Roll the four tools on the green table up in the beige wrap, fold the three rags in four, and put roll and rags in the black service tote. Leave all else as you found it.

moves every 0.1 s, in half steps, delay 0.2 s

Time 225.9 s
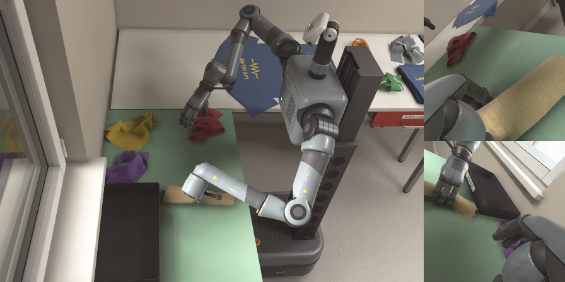C546 R508801575492599489440486421096t517487622i529606623m506607624r482607621e563736679 L517833498500600500487500401030t517479624i525432625m506432625r485428621e594782450

Lt501483496i499510498m500507498r500502500
hold
Lr500502500
Lr500502500
hold
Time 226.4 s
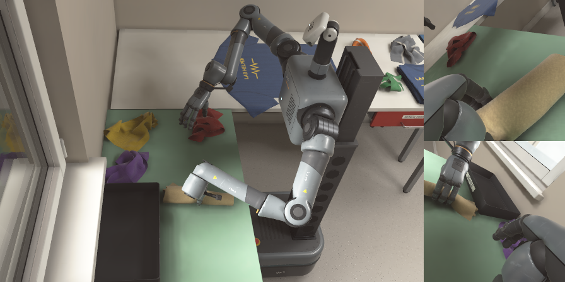C546 R508801575492599489440486421096t517487622i529606623m506607624r482607621e563736679 L517833498500600500487500401028t516477623i525432625m506432625r485429621e594782450

Lr500502500
hold
hold
Lr500502500
hold
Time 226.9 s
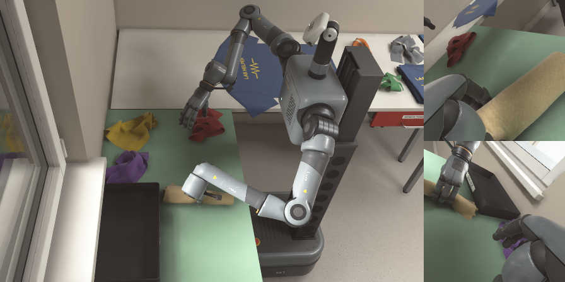C546 R508801575492599489440486421096t517487622i529606623m506607624r482607621e563736679 L517833498500600500487500401028t516477623i525432625m506432625r485431621e594782450

hold
Lr500502499
hold
Lt501492498i500506498m500504499r500502500
Lt501493499r500501500
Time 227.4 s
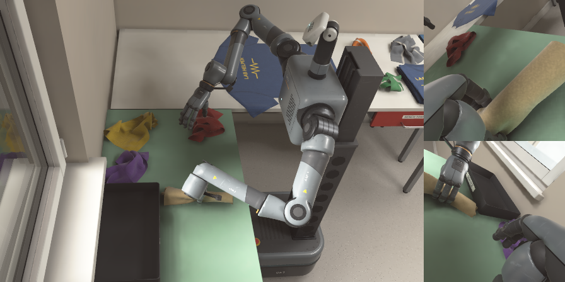C546 R507801575492599489440486421096t517487622i529606623m506607624r482607621e563736679 L517833498500600500487500401012t517467621i525438624m506438623r486433621e594782450

Li500505499m500503500
Lm500503500r500501500
Lt501494498i500506499
Lt501493498m500503499
Lm500503499r500501500
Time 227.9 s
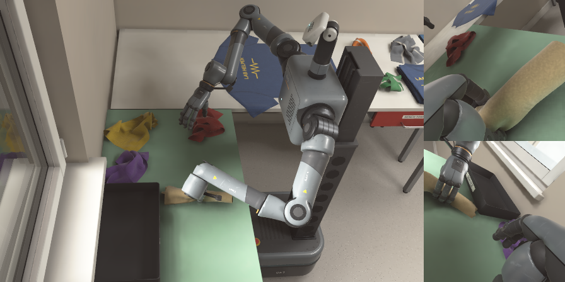C546 R507801575492599489440486421096t517487622i529606623m506607624r482607621e563736679 L517833498500600500487499401007t517464621i525440623m506441624r486434621e594782450

hold
Li499506499r500501500
Lr500501500
Lt501492498
L500498497m500503500r500502500
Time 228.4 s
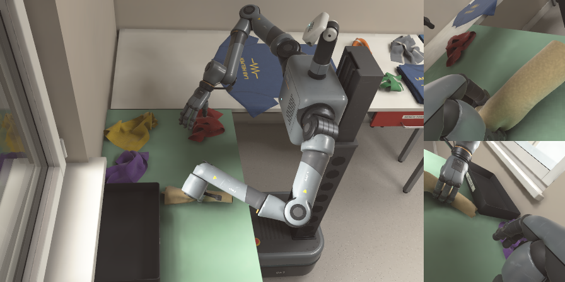C546 R507801575492599489440486421096t517487622i529606623m506607624r482607621e563736679 L517833498500600500487500401006t517464621i525441623m506442623r486435621e594782450

L500494497
L500486500i499507498m500503499
L500482500t501491497r500502499
L500480500
L499482502500502500500m500503499
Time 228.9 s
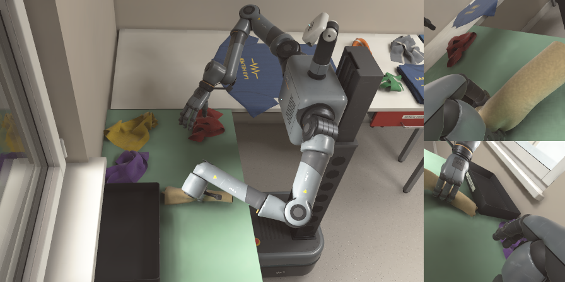C546 R507801575492599489440486421096t517487622i529606623m506607624r482607621e563736679 L517832497500600499487499401006t517465622i525442624m506443624r486436621e594782450

L499482502r500501500
L500482500
L500482500
L500482500
L500482500
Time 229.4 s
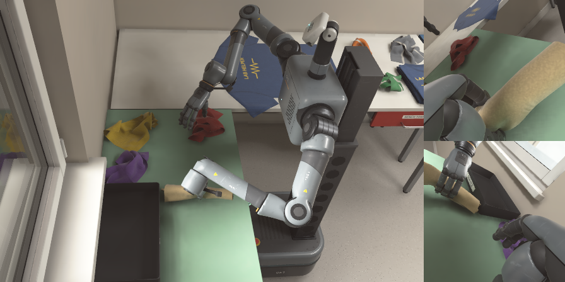C546 R507801575492599489440486421096t517487622i529606623m506607624r482607621e563736679 L517827497500600499486499401005t517464621i525442624m506444624r486437621e593780449

L500482500
L500482500
L500484500
L500488500
L500492500
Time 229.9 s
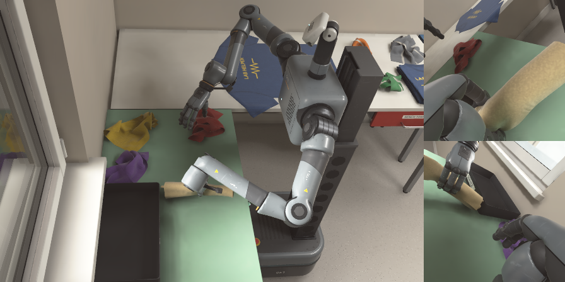C546 R507801575492599489440486421096t517487622i529606623m506607624r482607621e563736679 L517822497500600499486499401005t517464621i525442623m506444624r486437621e593779448

hold
L502500501502500501500
hold
hold
L500498500
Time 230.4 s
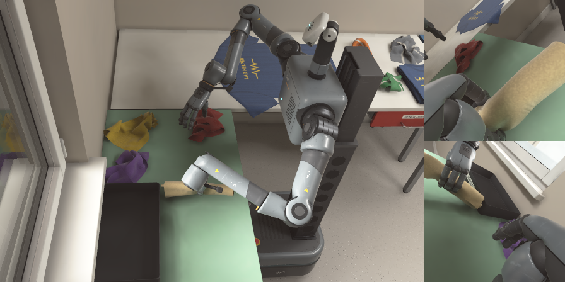C546 R507801575492599489440486421096t517487622i529606623m506607624r482607621e563736679 L517821498500600500486500401005t517464621i525442623m506444624r486437621e593779448

hold
L500494500
L501484498500498503500
L503472497501498508500
L504460498501496511500
L503454497501494511500
L499460494501492508500
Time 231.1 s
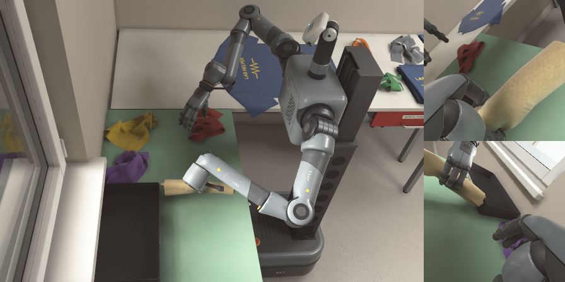C546 R507801575492599489440486421096t517487622i529606623m506607624r482607621e563736679 L517818497497600500487500401005t517464621i525442623m506444624r486437621e594778447

L493470489502488507500
L486484483502482504500
L482492480500480503500
L481494479502478501500
L481494479502478501500
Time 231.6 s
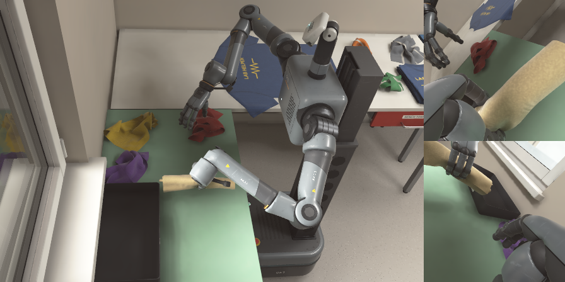C546 R507801575492599489440486421096t517487622i529606623m506607624r482607621e563736679 L515809495489599501497500400005t517464621i525442623m506444624r486437621e598775444

L481496479500478500500
L481496479500478500500t501491498
L481496479500476503500r500501500
L481496479500476503500
L482494480502478501500i499506498
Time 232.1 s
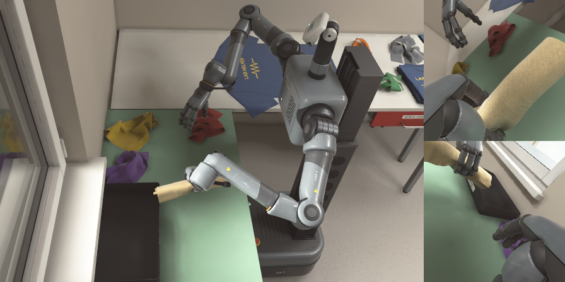C546 R507801575492599489440486421096t517487622i529606623m506607624r482607621e563736679 L510808489489599499518501402004t517464621i524443623m506444624r486437621e600775444

L481494479502478501500r500501500
L480496481500478503500
L481496479499478502500t501491497r500502499
L481494479500478500500
L481494479502478501500i500506499m500502499
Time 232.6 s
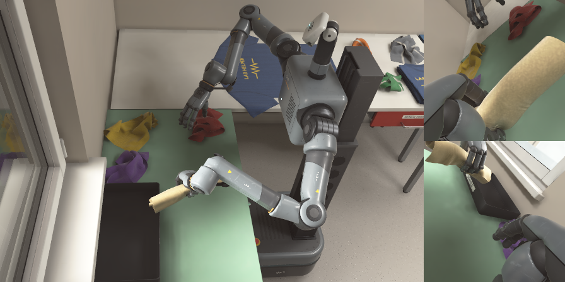C546 R507801575492599489440486421096t517487622i529606623m506607624r482607621e563736679 L504807484488599498538502408002t517463622i524444623m506444623r486437621e601775443

L480496481500478503500r500501500
L481496482502478501500
L478496482502478501500m500502499
L476498483500478503500
L473500486500478503500
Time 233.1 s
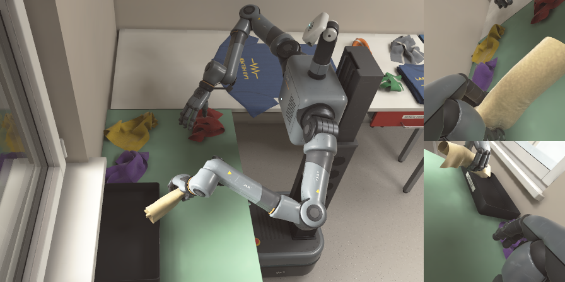C546 R507801575492599489440486421096t517487622i529606623m506607624r482607621e563736679 L499806478488599496557503418002t517463621i524444624m506445623r486438621e602775443

L473500486500478503500r500502500
L473500486500476503500
L473500486502476504500
L473500486502478504500r500502499
L473500486500478503500m500502500r500502499
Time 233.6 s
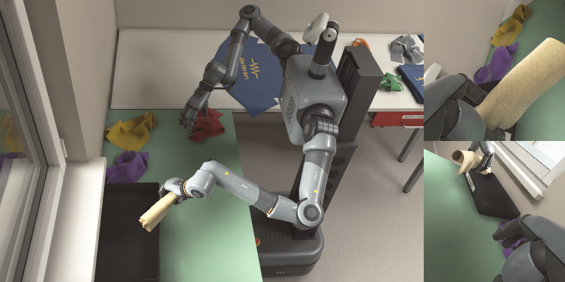C546 R507801575492599489440486421096t517487622i529606623m506607624r482607621e563736679 L492806473488599494573505432002t517462621i524444624m506445623r486438621e600775444

L473500486500478503500
L473498486500478503500i500505498m500502500
L473500486500478503500t501492498i500505498
L473500486500478503500
L471500484502478504500m500503499
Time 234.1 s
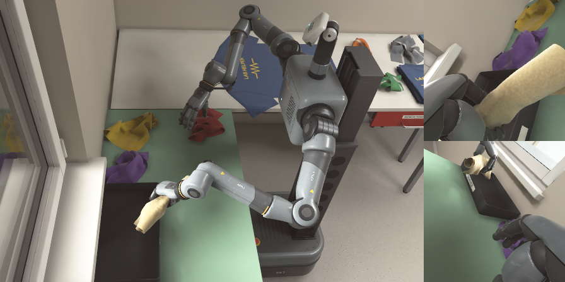C546 R507801575492599489440486421096t517487622i529606623m506607624r482607621e563736679 L484806469486599493586508449000t517461621i524446623m506446623r486440620e596777446

L471500484502478504500
L472500487500478503500i500506498
L473498486500478503500
L473500486500478503500t501491497
L473500486500478503500
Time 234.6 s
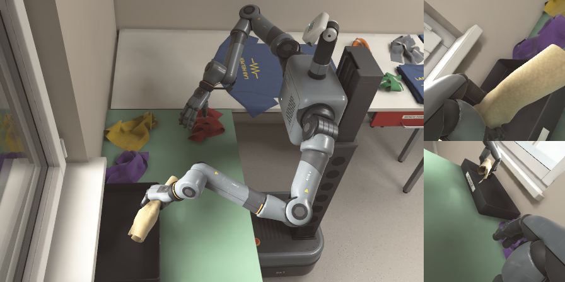C546 R507801575492599489440486421096t517487622i529606623m506607624r482607621e563736679 L476807465486599491594511468000t517461621i524445623m506446624r486440620e592779449

L473500486500478503500
L470502486500478503500
L469506487502480504500
L465510489501484506500
L462514490499486504500
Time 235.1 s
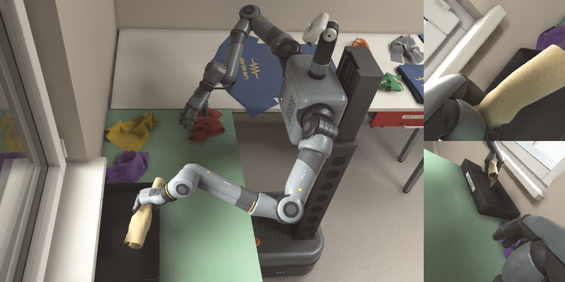C546 R507801575492599489440486421096t517487622i529606623m506607624r482607621e563736679 L469807461486598489598513488000t517461621i524445623m506446624r486440620e586781453

L458518491501488506500
L457520493501488506500
L457520493501488506500
L457518493501488506500
L462516492501490506500
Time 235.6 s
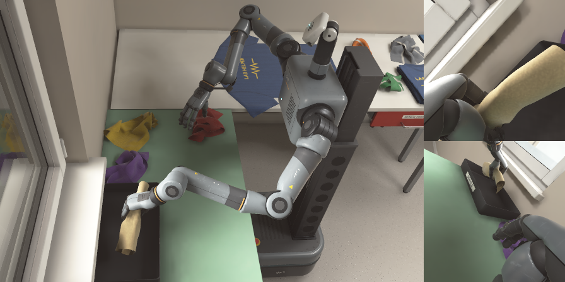C546 R507801575492599489440486421096t517487622i529606623m506607624r482607621e563736679 L459811458484598489599517500000t517461621i524445623m506446624r486440620e578783459

L473512496499494504500
L484508497497496503500
L493502499499498502500
hold
hold
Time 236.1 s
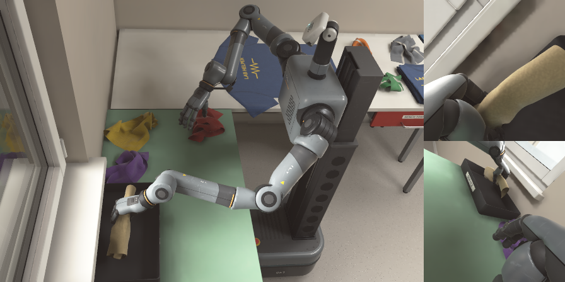C546 R507801575492599489440486421096t517487622i529606623m506607624r482607621e563736679 L449816457481597487597521509000t517461621i524445623m506446624r486440620e571783465

hold
hold
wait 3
L498506499498498499500
L497512497
L494520501496498499500
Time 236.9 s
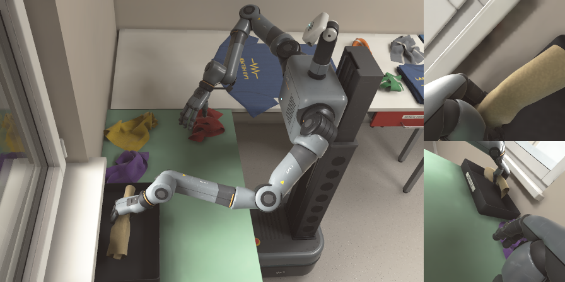C546 R507801575492599489440486421096t517487622i529606623m506607624r482607621e563736679 L449816456481597487597521509000t517461621i524446623m506446624r486440620e570783465

L493526499494496498500
L493528499494496498500
L494526498494496498500
L488524498494496498500
L483520496495498496500
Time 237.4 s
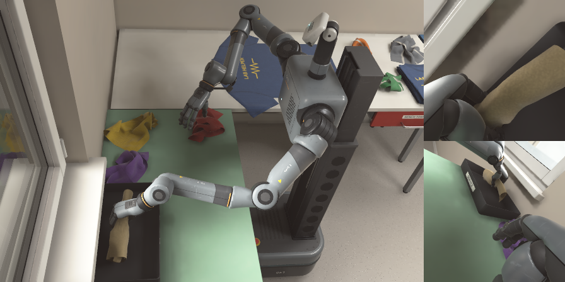C546 R507801575492599489440486421096t517487622i529606623m506607624r482607621e563736679 L447822456483597483597519512000t517461621i524446623m506446624r486440620e568784468

L480520496498498496500
L478520498498498496500
L476514498498498496500
L476510498
L480506499500500497500
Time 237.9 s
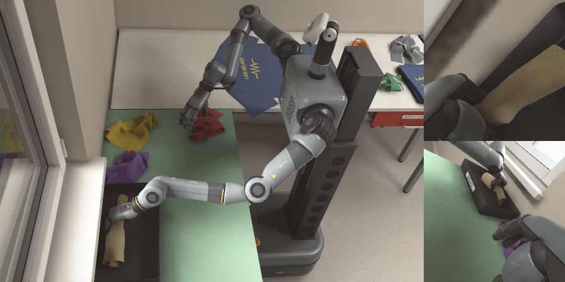C546 R507801575492599489440486421096t517487622i529606623m506607624r482607621e563736679 L443828455487597479598516513000t517461621i524446623m506446624r486440620e562782473

L487502500
hold
hold
hold
hold
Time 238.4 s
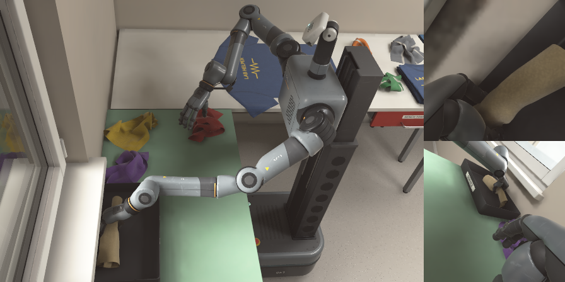C546 R507801575492599489440486421096t517487622i529606623m506607624r482607621e563736679 L438830454489597479598514514000t517461621i524446623m506446624r486440620e555777479

hold
L498500499
L496504499
L494504501501498498500
L494504501
L496504499501500498500
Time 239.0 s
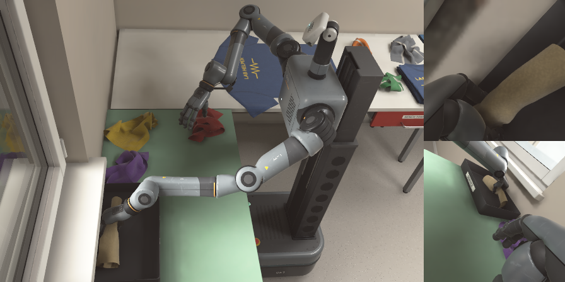C546 R507801575492599489440486421096t517487622i529606623m506607624r482607621e563736679 L438831454489597479598514514000t517461621i524446623m506446624r486440620e555777479

L496504499
L496506499
L494506501501500498500
L494502501
hold
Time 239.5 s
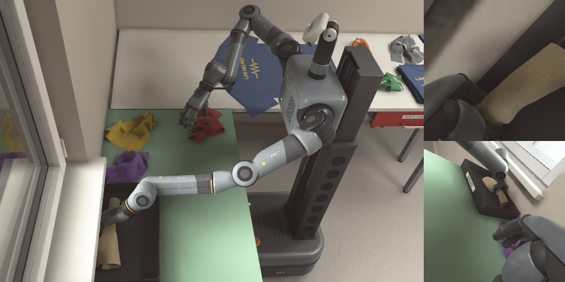C546 R507801575492599489440486421096t517487622i529606623m506607624r482607621e563736679 L436832454490598480598512514000t517461621i524446623m506446624r486440620e552774483

hold
L501500498
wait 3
Lt501492498
L500498500t500502500i500496501m500494501r499493501
L498498499t500520503i501484503m500481502r499485502
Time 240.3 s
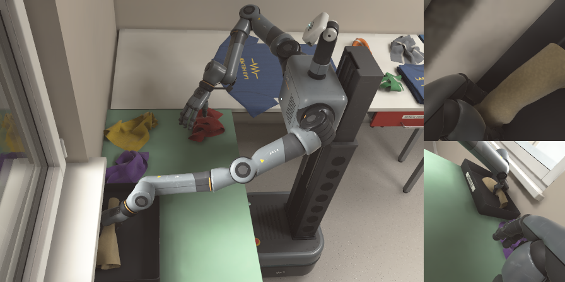C546 R507801575492599489440486421096t517487622i529606623m506607624r482607621e563736679 L436833454491598481598512515000t517461621i524446623m506446624r486440620e550772485

L498498499502500501500t500533502i503472502m500469501r498473501
Lt500534501i502475501m500475500
L501504498t500530499i502480499m500485499r499486499
L498506499501500498500t500523498m500488499r499494499
L497506500t501516498m500489499
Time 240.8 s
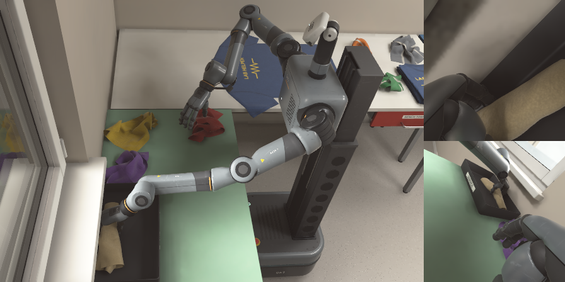C546 R508801575491599489440486421096t517487622i529606623m506607624r482607621e563736679 L436831454490598481598513515053t517488624i527419626m506419625r484414622e549772485

L497506500503500500500t501510498m500489499r500499500
Lt501503500m500498500r500502500
L498502499t501491502i500502500m500504500r501507500
Lt501482503i500506500m500507500
Lt501475501i499510500m500508499
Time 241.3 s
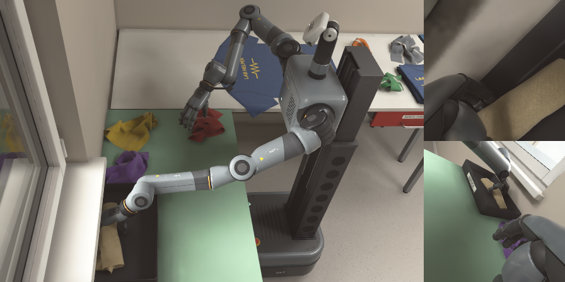C546 R508801575492599489440486421096t517487622i529606623m506607624r482607621e563736679 L435831454491598483598512515077t516505622i527411625m506411624r484412621e548770486

L499502502502500501500t501479500m500506499r500503500
Lt501504499i501494500m500494500r499494500
L498500499t500513499i501491500
L498500499t500517500
L498500499502500501500t500512499
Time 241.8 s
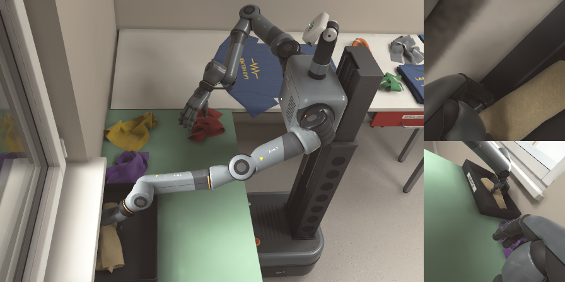C546 R507801575492599489440486421096t517487622i529606623m506607624r482607621e563736679 L435831454491598484598512515054t517486624i527416625m506416624r484415621e548770486

Lm500497500
hold
hold
L500500500t501500500
L500498500t500499501
L502492501500500503500t500498501
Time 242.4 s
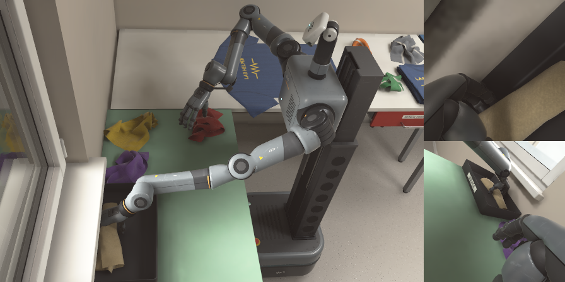C546 R507801575492599489440486421096t517487622i529606623m506607624r482607621e563736679 L435831454490598484598512515073t517501623i527411625m506411624r484411621e548769487

L503488500t500496501
L504488498500500503500t500496500
L503488500502502504500m500501500
L504488501502500504500t500498500
L503488500499500504500
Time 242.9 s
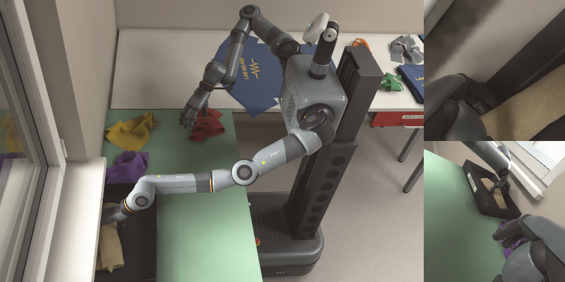C546 R507801575492599489440486421096t517487622i529606623m506607624r482607621e563736679 L435829454488598485598514515070t517497624i527411625m506410624r484411621e551772483

L503490500499502504500
L504490501501502506500
L506488499502500507500
L507488501502500507500
L507490501502502507500
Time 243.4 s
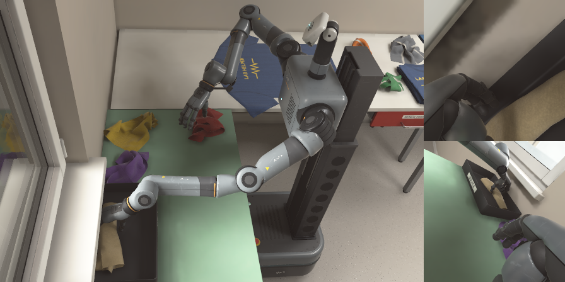C546 R507801575492599489440486421096t517487622i529606623m506607624r482607621e563736679 L436826454483597485597519514068t517496624i527411625m506411624r484411621e555776478

L506492499501502506500
L506490499499502507500
L506490499501502508500
L506490499501502508500
L504490501502500507500
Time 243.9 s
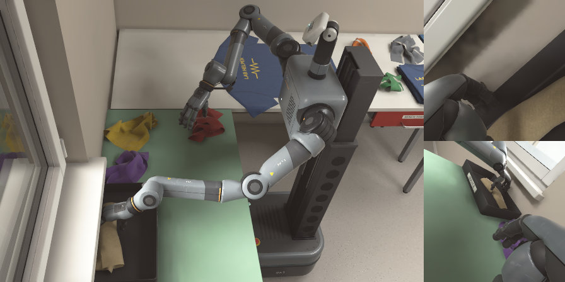C546 R507801575492599489440486421096t517487622i529606623m506607624r482607621e563736679 L437823454477596486596525513068t517496624i527411625m506411624r484411621e560780474

L504494501502500504500
hold
hold
L502498501
L510490503500502503500
L525480505502504504500
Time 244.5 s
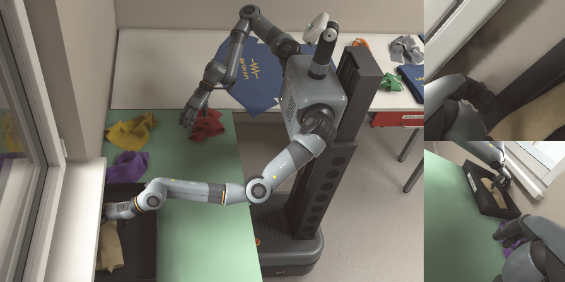C546 R507801575492599489440486421096t517487622i529606623m506607624r482607621e563736679 L438821454473595487595529513068t517496624i527411625m506411624r484411621e563782472

L536468506503504505500
L544460510505506507500
L549464519503512503500e551506457
L550472528504518495500
L546474532505520491500
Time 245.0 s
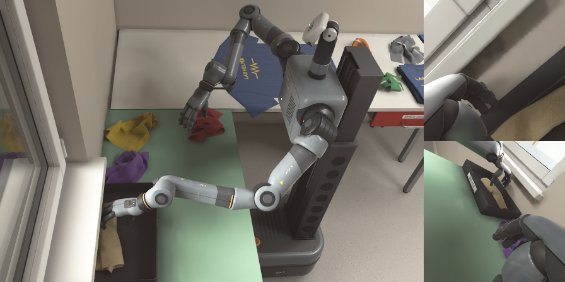C546 R507801575492599489440486421096t517487622i529606623m506607624r482607621e563736679 L445815456468594490594533510068t517496624i527411625m506411624r484411621e572786466

L546474532505520491500
L547474534505522491500
L547476534503522490500
L546476535503520490500
L545478537503522490500
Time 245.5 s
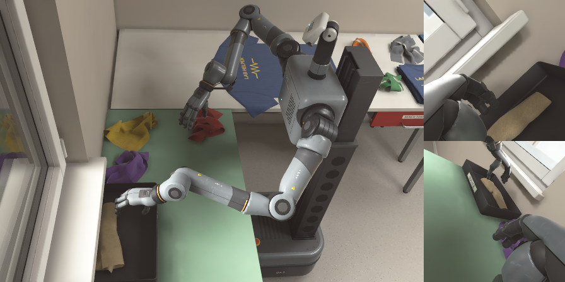C546 R507801575492599489440486421096t517487622i529606623m506607624r482607621e563736679 L458808465472596498596528494068t517496624i527411625m506411624r484411621e582784456

L537482543502524491500
L530488548499524492500
L527492553498524493500
L527492553498526493500
L527492553498526493500
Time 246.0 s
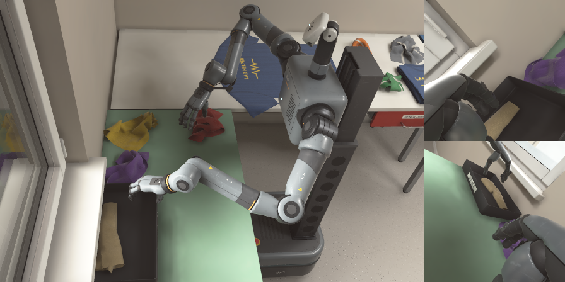C546 R507801575492599489440486421096t517487622i529606623m506607624r482607621e563736679 L469802476480598504595520475068t517496624i527411625m506411624r484411621e587780451

L529490552498526493500
L529492552498526493500
L527492553498524493500
L527490553498524493500
L526490550498524493500
